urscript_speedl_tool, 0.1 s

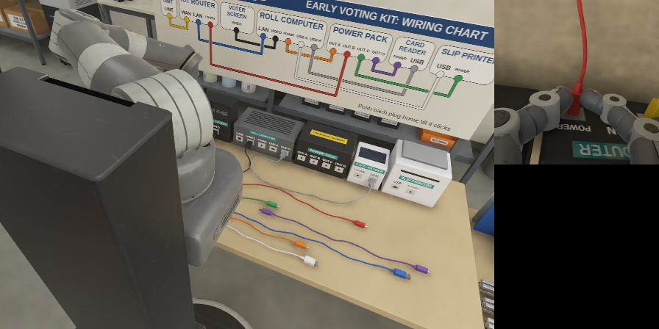R -182 720 1039, -5 99 14, -97 -8 24, 6, tips 0 -16 175, 30 94 176, 0 14 177, -30 96 176. Base. Camera 775, 4 66 75, 100 -6 0

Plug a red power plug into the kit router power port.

speedl(in_tool([-0.016, -0.006, 0.005, -0.01, 0.00, -0.03]), a=5)
rq_move(255)
set_thumb([0.000, 0.000, 0.000])
set_index([0.000, 0.000, 0.000])
set_middle([0.000, 0.000, 0.000])
set_ring([0.000, 0.000, 0.000])
set_base([0.000, 0.000, 0.00])
